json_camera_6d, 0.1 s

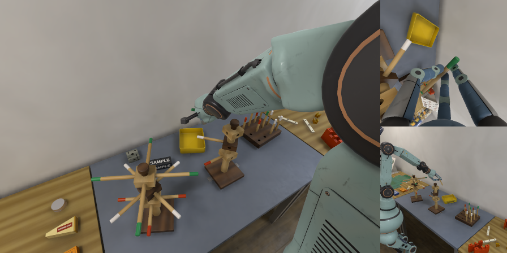R 44 -56 681, -15 3 99, 2 -100 4, 17, tips 0 -8 146, 13 17 156, -16 13 156. Base. Head -29 42. Camera 730, 0 -74 -67
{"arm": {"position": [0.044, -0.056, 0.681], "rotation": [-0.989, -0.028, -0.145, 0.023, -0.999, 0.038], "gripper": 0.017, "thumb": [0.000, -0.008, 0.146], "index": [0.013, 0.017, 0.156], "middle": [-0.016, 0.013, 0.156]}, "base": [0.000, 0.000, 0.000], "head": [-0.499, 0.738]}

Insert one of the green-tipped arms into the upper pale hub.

{"arm": {"position": [0.017, -0.025, 0.662], "rotation": [-0.980, 0.110, -0.165, -0.129, -0.986, 0.106], "gripper": 0.002, "thumb": [0.000, -0.001, 0.143], "index": [0.013, 0.012, 0.156], "middle": [-0.016, 0.008, 0.155]}, "base": [0.000, 0.000, -0.001], "head": [-0.496, 0.738]}
